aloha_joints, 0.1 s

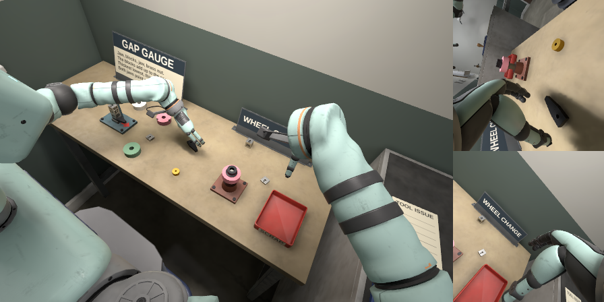R joints 80 90 -47 121 -129 94 -154, 485 -280 1094, 0 0 -100, 100 0 0, 81, tips 13 -10 103, 18 89 104, 3 90 105. L joints 62 46 -51 88 115 -67 -60, 549 79 870, 37 -17 -91, 34 94 -3, 70, tips 13 2 104, 18 -80 105, 4 -80 105. Torso joints 220. Base. Camera 111 -298 1507, 55 30 -78, 56 -83 8
[1.079, 0.799, -0.886, 1.530, 2.007, -1.171, -1.039, 0.87, 0.013, 0.002, 0.104, 0.018, -0.080, 0.105, 0.004, -0.080, 0.105, 1.392, 1.566, -0.821, 2.120, -2.247, 1.642, -2.680, 1.00, 0.013, -0.010, 0.103, 0.018, 0.089, 0.104, 0.003, 0.090, 0.105, 0.220, 0.000, 0.000, 0.000]

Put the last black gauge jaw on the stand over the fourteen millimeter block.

[1.055, 0.795, -0.887, 1.532, 1.991, -1.157, -1.055, 0.87, 0.013, 0.002, 0.104, 0.018, -0.081, 0.105, 0.004, -0.081, 0.105, 1.392, 1.566, -0.821, 2.120, -2.247, 1.643, -2.680, 1.00, 0.013, -0.010, 0.103, 0.018, 0.089, 0.104, 0.003, 0.090, 0.105, 0.220, 0.000, 0.000, 0.000]
